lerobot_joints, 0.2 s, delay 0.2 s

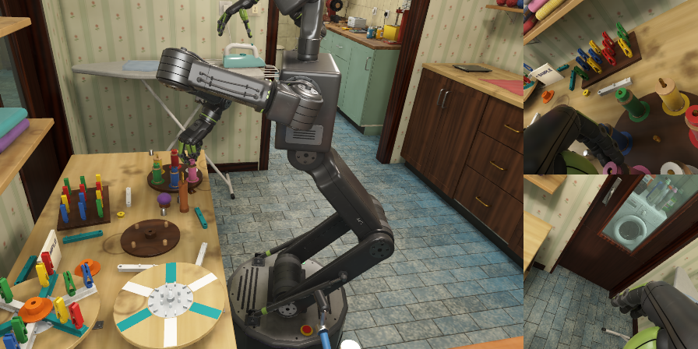R joints 46 111 3 115 114 -92 24, 287 -401 1206, 0 0 -100, 100 0 0, 96, tips 15 -12 123, 21 106 124, 4 106 125, -13 107 122, -28 104 102. L joints 106 7 -117 120 76 -95 156, 371 50 872, 0 1 -100, -72 -69 -1, 10, tips 14 -35 123, 23 -57 124, 6 -63 126, -10 -43 56, -22 -42 51. Torso joints 372. Base. Camera 99 1139 1437, 3 -87 -49, -100 -6 5
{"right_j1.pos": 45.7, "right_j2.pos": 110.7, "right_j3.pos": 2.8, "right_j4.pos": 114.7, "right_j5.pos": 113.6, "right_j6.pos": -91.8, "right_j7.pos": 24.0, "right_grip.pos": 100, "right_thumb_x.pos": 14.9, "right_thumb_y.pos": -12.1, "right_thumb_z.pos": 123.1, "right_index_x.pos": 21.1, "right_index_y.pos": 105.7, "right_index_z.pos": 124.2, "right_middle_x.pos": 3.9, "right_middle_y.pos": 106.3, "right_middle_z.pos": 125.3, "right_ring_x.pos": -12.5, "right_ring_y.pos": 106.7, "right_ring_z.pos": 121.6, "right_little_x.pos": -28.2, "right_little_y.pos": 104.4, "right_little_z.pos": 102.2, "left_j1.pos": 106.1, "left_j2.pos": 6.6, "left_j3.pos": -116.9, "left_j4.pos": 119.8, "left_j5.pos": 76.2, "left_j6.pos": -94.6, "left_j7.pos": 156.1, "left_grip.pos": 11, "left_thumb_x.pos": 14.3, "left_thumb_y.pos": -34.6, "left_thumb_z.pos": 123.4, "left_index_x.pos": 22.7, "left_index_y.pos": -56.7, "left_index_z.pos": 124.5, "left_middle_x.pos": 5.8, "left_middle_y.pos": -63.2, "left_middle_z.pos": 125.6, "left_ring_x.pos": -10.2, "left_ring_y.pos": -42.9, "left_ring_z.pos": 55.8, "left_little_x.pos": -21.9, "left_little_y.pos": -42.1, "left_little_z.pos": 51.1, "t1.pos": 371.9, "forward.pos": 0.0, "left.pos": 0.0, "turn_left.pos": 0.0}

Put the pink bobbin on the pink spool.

{"right_j1.pos": 45.7, "right_j2.pos": 110.7, "right_j3.pos": 2.8, "right_j4.pos": 114.7, "right_j5.pos": 113.6, "right_j6.pos": -91.8, "right_j7.pos": 24.0, "right_grip.pos": 100, "right_thumb_x.pos": 14.9, "right_thumb_y.pos": -12.0, "right_thumb_z.pos": 123.1, "right_index_x.pos": 21.1, "right_index_y.pos": 105.6, "right_index_z.pos": 124.3, "right_middle_x.pos": 3.9, "right_middle_y.pos": 106.3, "right_middle_z.pos": 125.3, "right_ring_x.pos": -12.6, "right_ring_y.pos": 106.7, "right_ring_z.pos": 121.6, "right_little_x.pos": -28.2, "right_little_y.pos": 104.3, "right_little_z.pos": 102.2, "left_j1.pos": 105.2, "left_j2.pos": 6.5, "left_j3.pos": -117.6, "left_j4.pos": 119.7, "left_j5.pos": 74.9, "left_j6.pos": -94.2, "left_j7.pos": 156.8, "left_grip.pos": 16, "left_thumb_x.pos": 14.4, "left_thumb_y.pos": -30.8, "left_thumb_z.pos": 123.0, "left_index_x.pos": 22.9, "left_index_y.pos": -60.3, "left_index_z.pos": 124.6, "left_middle_x.pos": 5.9, "left_middle_y.pos": -67.0, "left_middle_z.pos": 125.4, "left_ring_x.pos": -10.3, "left_ring_y.pos": -43.2, "left_ring_z.pos": 55.3, "left_little_x.pos": -21.3, "left_little_y.pos": -41.3, "left_little_z.pos": 51.4, "t1.pos": 371.9, "forward.pos": 0.1, "left.pos": 0.0, "turn_left.pos": 0.0}
